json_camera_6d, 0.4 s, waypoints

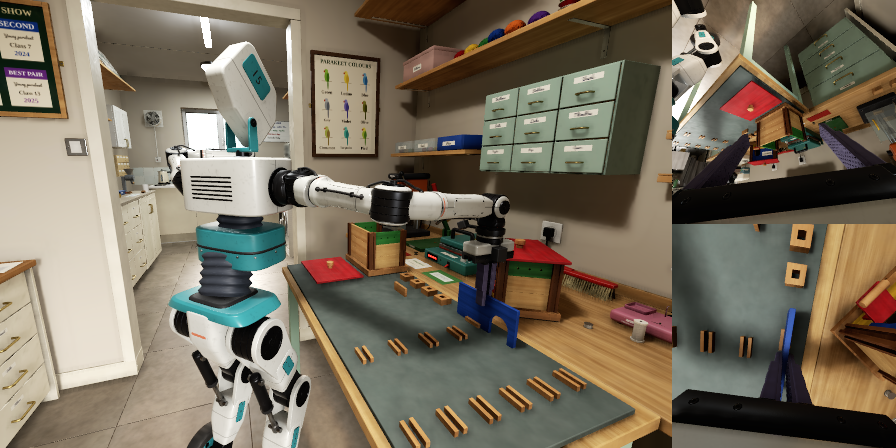R 401 207 817, 1 98 20, 94 -7 33, 8. L -236 -140 1424, 71 70 -4, 24 -19 95, 128. Base. Camera 1240, 0 -98 -20
{"right": {"position": [0.401, 0.207, 0.817], "rotation": [-0.335, -0.187, 0.924, 0.942, -0.073, 0.326], "gripper": 0.008}, "left": {"position": [-0.236, -0.140, 1.424], "rotation": [-0.661, 0.686, 0.305, 0.241, -0.191, 0.952], "gripper": 0.128}, "base": [0.000, 0.000, 0.000]}

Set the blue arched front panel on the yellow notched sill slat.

{"right": {"position": [0.401, 0.167, 0.809], "rotation": [-0.335, -0.187, 0.924, 0.942, -0.072, 0.327], "gripper": 0.000}, "left": {"position": [-0.236, -0.140, 1.425], "rotation": [-0.661, 0.686, 0.305, 0.240, -0.191, 0.952], "gripper": 0.128}, "base": [0.000, 0.000, -0.001]}
